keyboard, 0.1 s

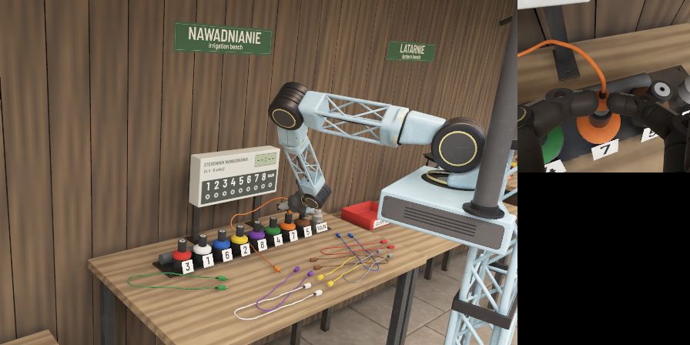R 194 724 1988, -28 52 81, 94 -3 35, 7, tips 0 -17 158, 30 106 172, 0 13 160, -30 106 171. Camera 868, 2 28 96, 100 -8 0

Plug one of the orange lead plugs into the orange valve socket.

> f2 x7 thumb 0 1 -1 middle 0 -2 -2
